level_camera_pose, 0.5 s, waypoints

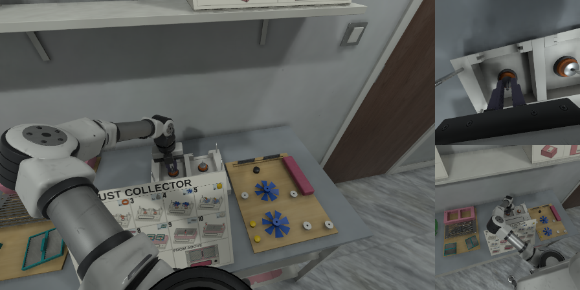R -188 630 511, 0 100 0, 98 0 22, 16. Base. Camera 672, 0 70 72, 100 0 0
R453657378500600500598500522016 B500500500

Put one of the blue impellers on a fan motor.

R460643376500600500598500521037
